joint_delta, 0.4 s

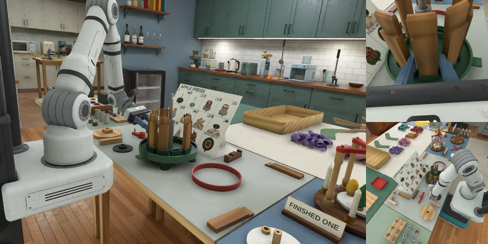R joints -41 32 133 -62 72 165, 410 59 118, 30 -86 -42, -94 -33 0, 43. Torso joints 409. Base. Camera -151 -797 428, 63 73 -26, 77 -63 7

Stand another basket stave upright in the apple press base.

R488496495514507493500 B500500500
